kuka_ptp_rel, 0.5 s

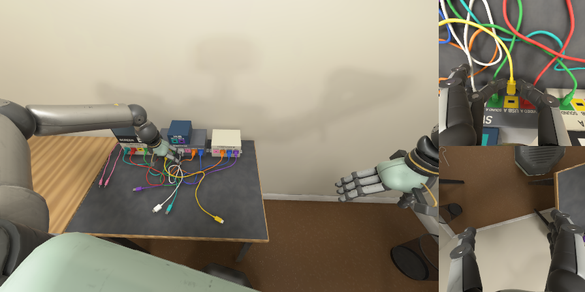R joints 144 57 -140 125 -74 21 59, 424 -330 276, 0 0 -100, 0 100 0, 126, tips 0 -75 145, 23 74 147, 0 74 147, -23 74 147. L joints 90 61 -117 94 -54 -9 42, 549 407 48, 20 2 -98, -17 99 -1, 10, tips 0 14 144, 23 -78 145, 0 -14 146, -23 -79 144. Torso joints 799. Base. Camera 129 20 702, 64 17 -75, 25 -97 0

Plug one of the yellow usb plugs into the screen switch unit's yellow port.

R: PTP_REL {A1 -0.01, A2 0.21, A3 -0.09, A4 0.25, A5 0.05, A6 -0.26, A7 0.08}
L: PTP_REL {A1 4.27, A2 8.36, A3 1.24, A4 16.92, A5 -10.08, A6 -7.60, A7 28.71}
L: GRIP(0.2)
L: SET_thumb({thumb_x 0.0, thumb_y 4.2, thumb_z 2.5})
L: SET_middle({middle_x 0.0, middle_y -6.6, middle_z 4.0})
SET_torso({t1 1.6})
SET_base({forward 0.5, left 0.1, turn_left -0.04})
